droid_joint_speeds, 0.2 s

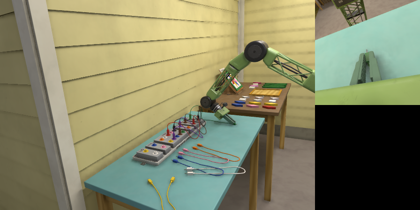R joints 0 54 89 6 92 4, 765 28 828, -81 10 -58, 12 99 0, 11. Torso joints 554. Base. Camera 358 1531 1400, 55 -80 -26, -83 -54 -8

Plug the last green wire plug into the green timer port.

[-0.01, -0.11, 0.01, -0.02, 0.00, 0.04, 1.00, 0.001, 0.000, 0.000, 0.00]
